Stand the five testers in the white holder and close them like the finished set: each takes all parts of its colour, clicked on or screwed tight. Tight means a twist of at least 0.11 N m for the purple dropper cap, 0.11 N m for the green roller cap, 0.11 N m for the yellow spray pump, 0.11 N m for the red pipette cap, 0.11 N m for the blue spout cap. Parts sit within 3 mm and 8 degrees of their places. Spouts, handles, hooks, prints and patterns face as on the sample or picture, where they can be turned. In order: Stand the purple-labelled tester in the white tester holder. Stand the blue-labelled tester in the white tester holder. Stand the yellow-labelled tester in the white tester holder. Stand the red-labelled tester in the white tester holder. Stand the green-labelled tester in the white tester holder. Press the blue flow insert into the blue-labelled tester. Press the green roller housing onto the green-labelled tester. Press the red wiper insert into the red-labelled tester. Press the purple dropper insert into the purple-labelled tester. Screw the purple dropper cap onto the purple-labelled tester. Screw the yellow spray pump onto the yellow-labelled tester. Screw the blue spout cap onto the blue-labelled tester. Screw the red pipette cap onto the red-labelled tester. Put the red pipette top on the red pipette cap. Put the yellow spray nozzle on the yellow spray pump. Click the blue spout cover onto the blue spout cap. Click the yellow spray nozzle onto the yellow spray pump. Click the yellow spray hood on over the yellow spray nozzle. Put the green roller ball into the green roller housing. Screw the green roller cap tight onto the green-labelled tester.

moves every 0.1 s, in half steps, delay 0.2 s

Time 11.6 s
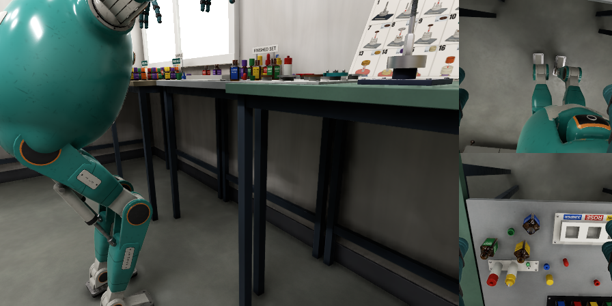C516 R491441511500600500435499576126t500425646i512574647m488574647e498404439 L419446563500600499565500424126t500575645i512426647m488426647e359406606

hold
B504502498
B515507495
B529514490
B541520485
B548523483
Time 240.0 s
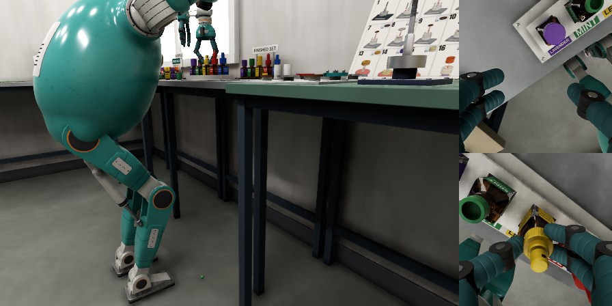C516 R474485572500600501596500471017t500483644i512515646m488518646e508408507 L447462602499600499493499400060t500540646i512463647m488462647e389421647

R499498498500502500500t500509497i500494498m500492498
Rt500499500i500501500m500501500
R499498498t500498500i500502500m500501500
R499498498t500497500i500503500m500502500
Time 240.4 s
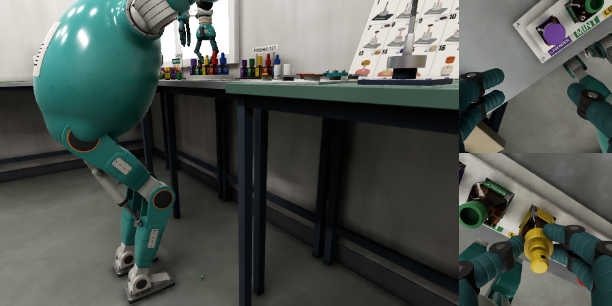C516 R474485572500600501594501466017t500483644i512515646m488519647e508408507 L447462602499600499493499400060t500540646i512463647m488462647e389421647

Rt500497500i500504500m500502500
Rm500502500
Rm500501500
R500498500
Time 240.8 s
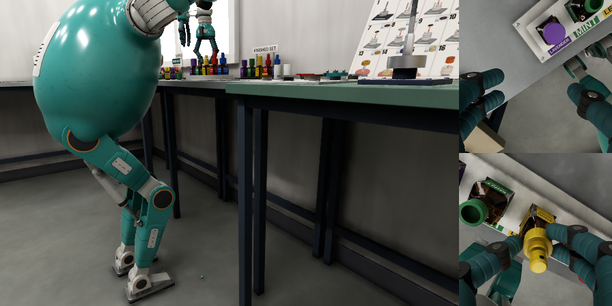C516 R474485572500600501594500465024t500479645i512518646m488522647e508408507 L446462602499600499493499400060t500540646i512463647m488462647e389421647

R500482500m500500499
R501464502t500502499i500498499m500498499
R504446499500498500500i500498500
R513440497500496500500t500501500i500501500m500499500
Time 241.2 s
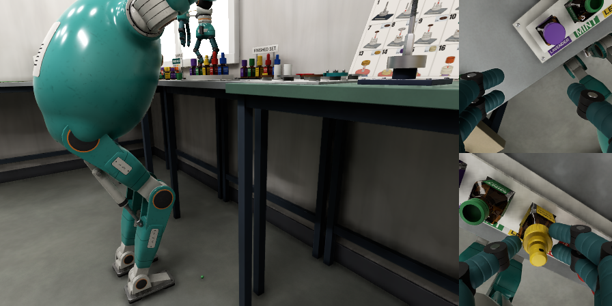C516 R474483572500600500594500465027t500478645i512521646m488523647e508408506 L447462602499600499493499400060t500540646i512463647m488462647e389421647

R549462493500488500500t500498501i500502501e510496471
R586492488500480500500m500501500e525516464
R605516486500478500500i500502500e533532462
R605528486500478500500i500502500e532536466
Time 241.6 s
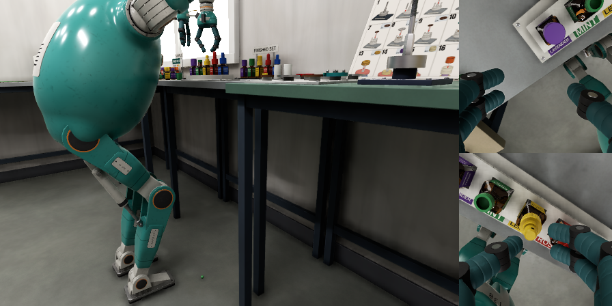C516 R479472571500600501595500469025t500479644i512520646m488522646e508405502 L446462602500600499493499400060t500540646i512463647m488462647e389421647

R601532487500478500500e528536471
R598536487499478498500t500499500e525536477
R598540487499478498500e522536479
R598540487500478500500e520536483
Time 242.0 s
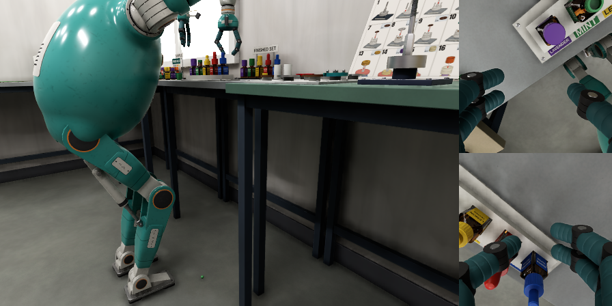C516 R502477568499600501599501486028t500477645i512522646m488523646e515412494 L446462602499600499493499400060t500540646i512463647m488462647e388421647

R594538488502478499500e517532486
R586536488502476499500
R572532490500476500500
R559526493499478498500
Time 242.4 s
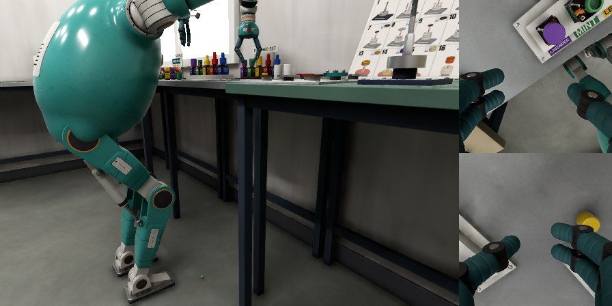C516 R523486566500600501600500502029t500477645i512523646m488523646e519420490 L447462602499600499493499400060t500540646i512463647m488462647e388421647

R543520496500478497500
R529514497502480499500
R516506497500488500500
hold
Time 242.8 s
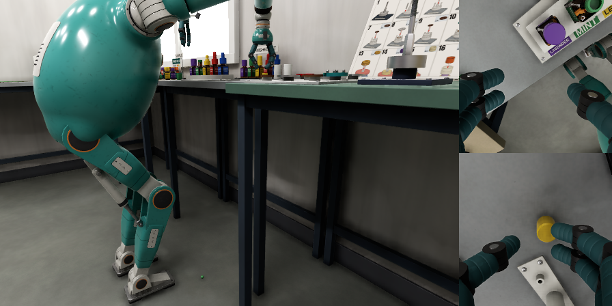C516 R536492564500600500598500520029t500477645i512523646m488523646e522426490 L447462602499600499493499400060t500540646i512463647m488462647e389421647

hold
hold
hold
R501500502
hold
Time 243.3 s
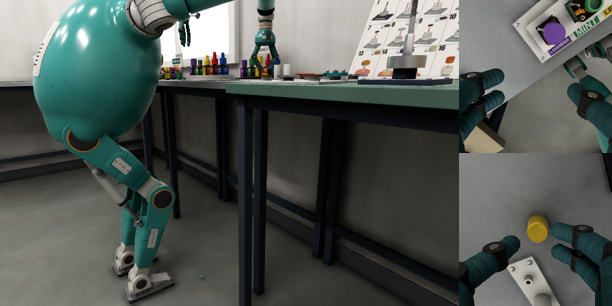C516 R538493563500600500597500525029t500477645i512523646m488523646e522427490 L446462602499600499493499400060t500540646i512463647m488462647e389421647

hold
hold
R498516501
R498530501
R500532500
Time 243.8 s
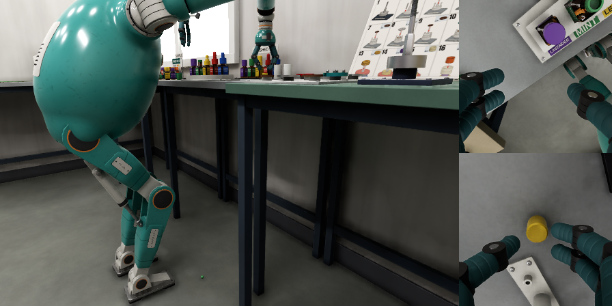C516 R539493564500600500597500525029t500477645i512523646m488523646e522427490 L446462602499600499493499400060t500540646i512463647m488462647e389421647

R500528500t500503500i500497500m500497500
R500518500t500504500i500496500m500496500
R500508500i500496500
Rt500504500i500496500m500496500
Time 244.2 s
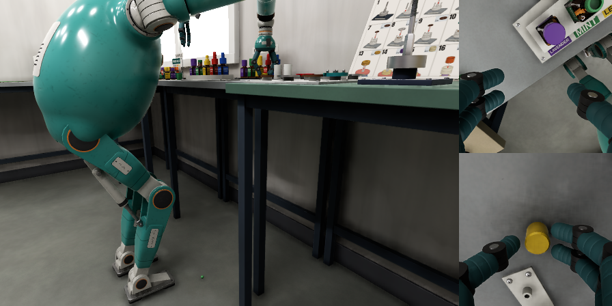C516 R538499564500600500597500525028t500477645i512522646m488522646e523430491 L447462602499600499493499400060t500540646i512463647m488462647e389421647

Rt500504500i500496500m500496500
Ri500496500m500496500
R497498500t500499500i500496500m500501500
R493488501t500501500i500500501m500499500
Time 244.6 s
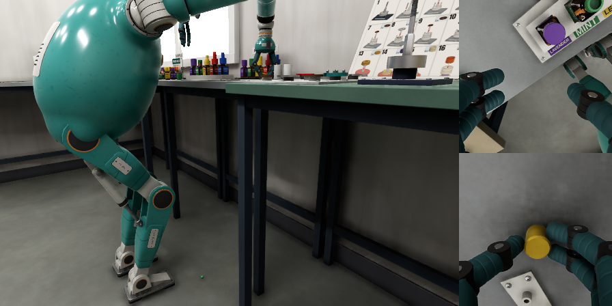C516 R538500564500600500597500525019t500482645i512518646m488518646e523430491 L446462602499600499493499400060t500540646i512463647m488462647e389421647

R486476501t500514495i500491497m500490497
R467468504t500526487i500482492m500480492e492472499
R447462508500498500500i500481491e490470498
R428458510t500524488i500480491m500479491e490472500
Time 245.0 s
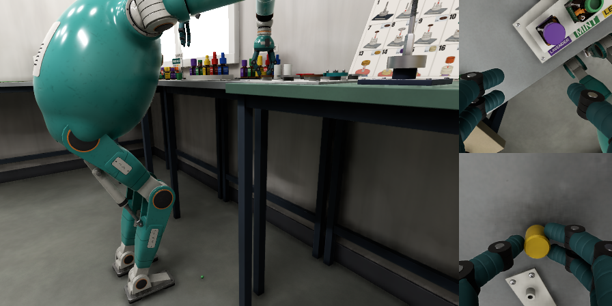C516 R537498564500600500597500525017t500483645i512516647m488517646e522429491 L447462602499600499493499400060t500540646i512463647m488462647e389421647

R418456511t500522489e487468503
R414452512i500481492
R412454510500498500500
R412456513
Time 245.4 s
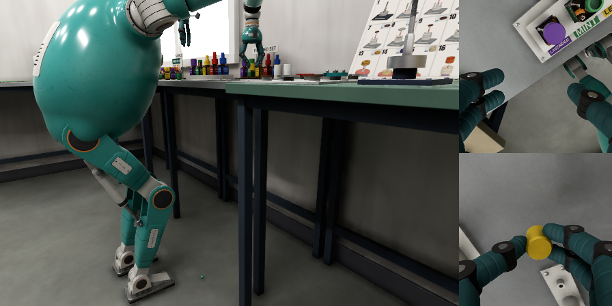C516 R522489566500600500597500525013t500485644i512515646m488517646e520422491 L447462602499600499493499400060t500540646i512463647m488462647e389421647

R411458511
R411458511
R411460511e475464526
R418464511e473466527
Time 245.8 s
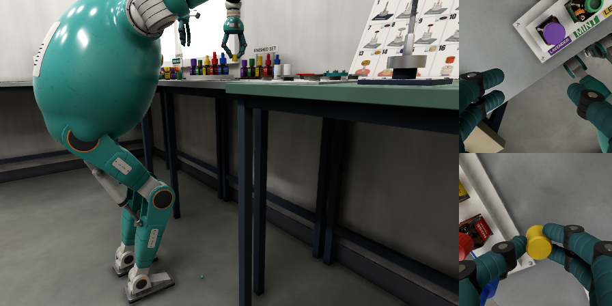C516 R503479568500600501596499526013t500485644i512515646m488517646e516415494 L446462602499600499493499400060t500540646i512463647m488462647e389421647

R425468510e475472526
R435476510e479480525
R445484506501498502500e482484522
R460496505e487490516
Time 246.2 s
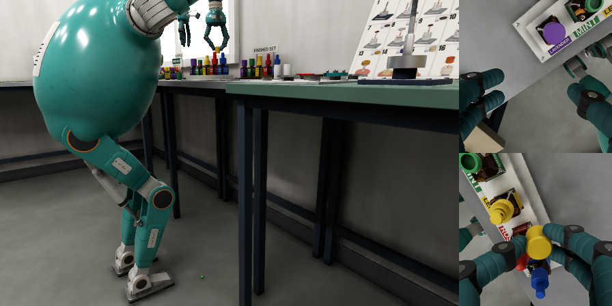C516 R484471571500600500596500526013t500485644i512515646m488517646e511408500 L446462602499600499493499400060t500540646i512463647m488462647e389421647

R474502503
R488504502498500501500
hold
hold
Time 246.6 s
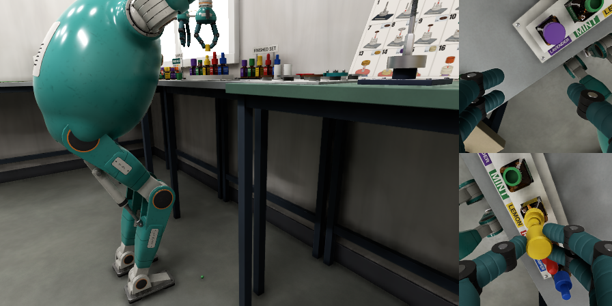C516 R475469572500600501596500527013t500485644i512515646m488517646e508406504 L446462602499600499493499400060t500540646i512463647m488462647e389421647

hold
hold
R500510503
R500518503
R498522501
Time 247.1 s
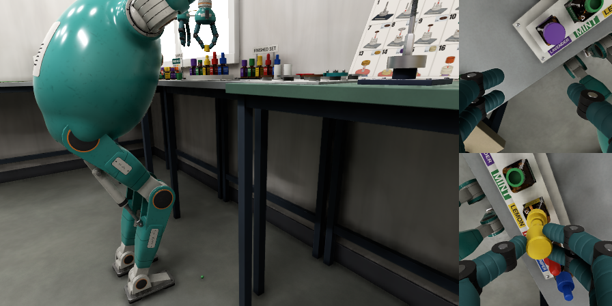C516 R474469572499600500596501527013t500485644i512515646m488517646e508406504 L446462602499600499493499400060t500540646i512463647m488462647e389421647

R498520501
R500522500
R499522498
R499520498
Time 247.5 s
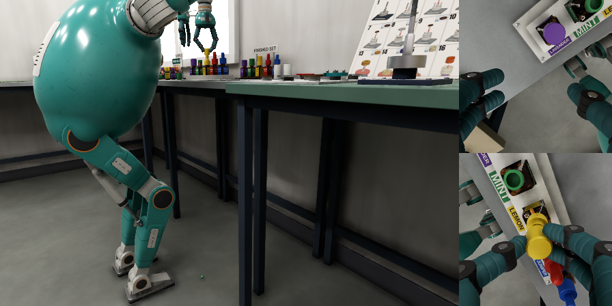C516 R474473572499600500596501527013t500485644i512515646m488517646e508408505 L446462602499600499493499400060t500540646i512463647m488462647e389421647

R500516500
R500510500
hold
hold
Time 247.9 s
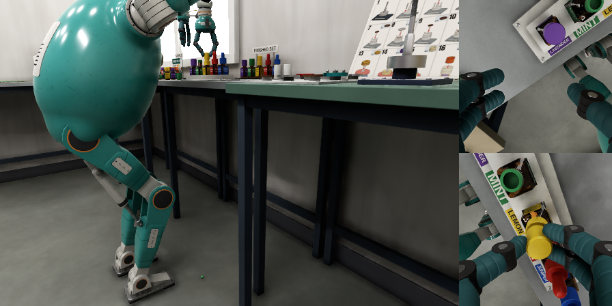C516 R474478572499600500596501527013t500485644i512515646m488517646e509409506 L446462602499600499493499400060t500540646i512463647m488462647e389421647

hold
R500506500
R500512500t500521490i500480491m500478490
R500516500
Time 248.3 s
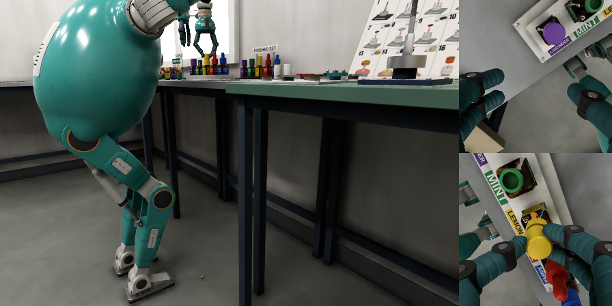C516 R474478572499600500596501527013t500485644i512515646m488517646e509410506 L446462602499600499493499400060t500540646i512463647m488462647e389421647

R500520500t500525488i500478490m500476489
R502524499t500528485i500477489m500474488
R500528500t500531482i500475487m500472486
Rt500532481i500476489m500473488
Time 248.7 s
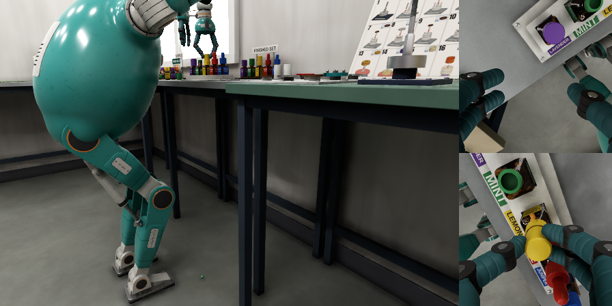C516 R474479572500600501596500527012t500485644i512513645m488516645e510410506 L446462602499600499493499400060t500540646i512463647m488462647e389421647

Ri500477489
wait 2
R502510499
R502502499t500525487i500483493m500479492
R502502499t500509497i500494498m500492498
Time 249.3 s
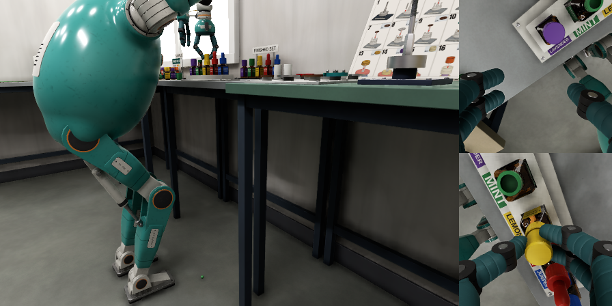C516 R474480572500600501596500527011t500486644i512512644m488517646e510411507 L446462602499600499493499400060t500540646i512463647m488462647e389421647

R500504500t500499500i500501500m500500499
Rt500498500i500502500m500502500
hold
hold
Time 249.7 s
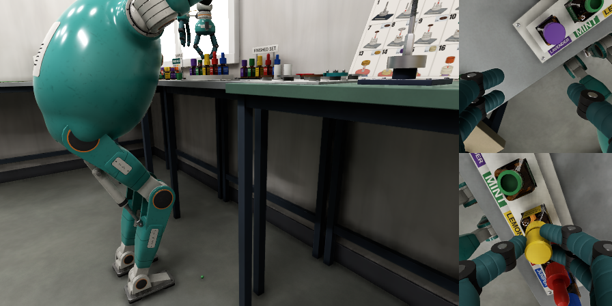C516 R474480572499600500596500527014t500484644i512513645m488518646e510411507 L446462602499600499493499400060t500540646i512463647m488462647e389421647

hold
Rm500499500
R500498500
R500486500m500499499e493486495
R503470500t500501499i500500499m500498499e491480492
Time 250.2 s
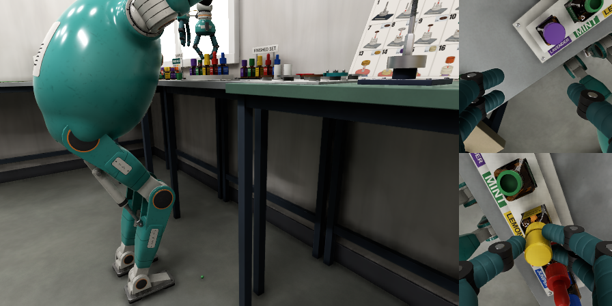C516 R474480572499600500596501527017t500483644i512514645m488520646e510411507 L446462602499600499493499400060t500540646i512463647m488462647e389421647

R515458503e495486488
R528460505
R529478504
R522498505
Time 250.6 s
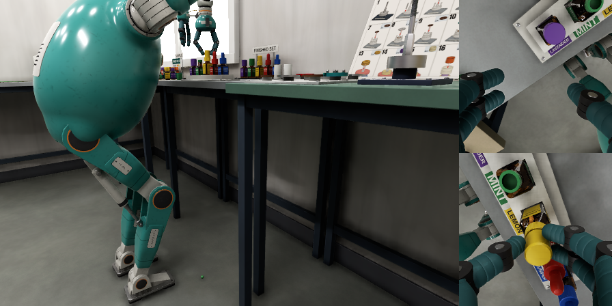C516 R475475573499600500596501527017t500482644i512514644m488520646e509408505 L446462602499600499493499400060t500540646i512463647m488462647e389421647

R511510504
R503514500
R500516500
R500516500t500502500m500498500
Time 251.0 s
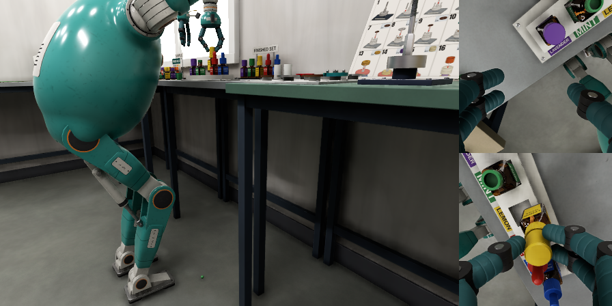C516 R480473574499600500596501527017t500482644i512514644m488520646e509409504 L447462602499600499493499400060t500540646i512463647m488462647e389421647

R500516500
R500514500i500499501
R500510500m500498500
Rm500498499
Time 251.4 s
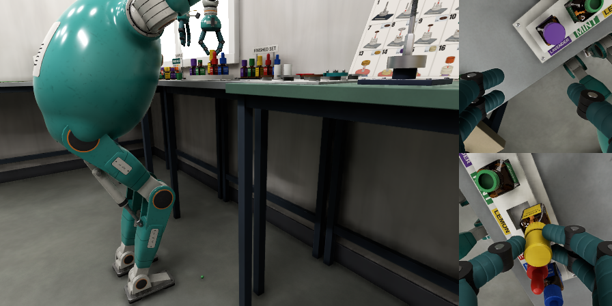C516 R480476574499600500596501527017t500483644i512514644m488519646e510410505 L446462602499600499493499400060t500540646i512463647m488462647e389421647

hold
Rm500498499
Ri500501501
Rt500509497i500495499m500492498
R500500500t500517493i500488496m500486496
Rt500520491i500485494m500483494
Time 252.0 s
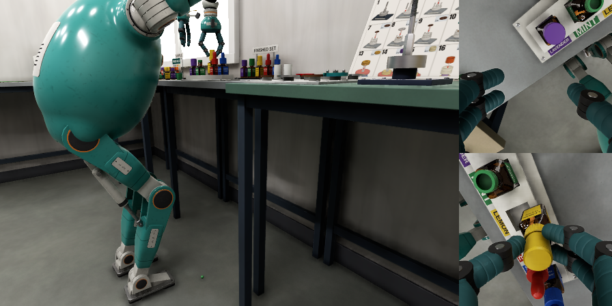C516 R480477574499600500596501527017t500483644i512514645m488519646e510411505 L446462602499600499493499400060t500540646i512463647m488462647e389421647

Ri500485494m500483494
Ri500484493
Rm500482494
R500498500
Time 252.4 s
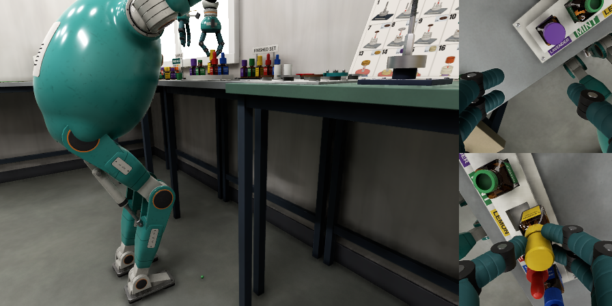C516 R480477574499600500596501527013t500485644i512513645m488518646e510411505 L446462602499600499493499400060t500540646i512463647m488462647e389421647

R500496500
R500494500
R500492500
Rt500516493i500488495m500484494
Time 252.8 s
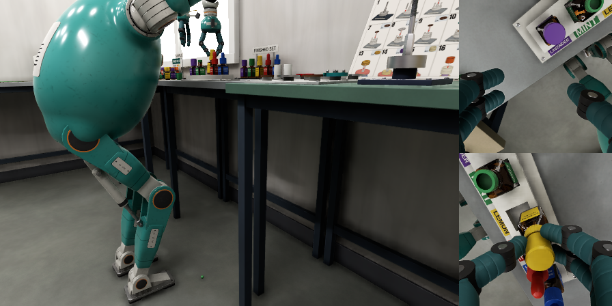C516 R480477574499600500596501527013t500485644i512512645m488518646e510410505 L446462602499600499493499400060t500540646i512463647m488462647e389421647

Rt500512495i500491496m500487495
hold
hold
R489498496505498496500
